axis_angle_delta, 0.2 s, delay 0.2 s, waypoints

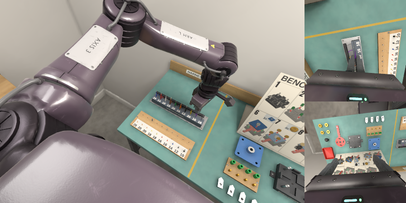R 482 -354 322, 0 0 -100, 0 100 0, 110. L 514 71 93, 0 0 -100, -97 24 0, 4. Base. Head 35 54. Camera 116 40 641, 47 33 -81, 57 -82 0

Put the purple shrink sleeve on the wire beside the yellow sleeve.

right position: 0.0 0.1 0.0; rotation: -0.66 -0.75 0.00 0.1
left position: 0.0 0.0 -0.8; rotation: 0.07 -0.08 -0.99 0.3; gripper: 0.0
base: 0.0 0.0 0.0
head: -0.1 0.0
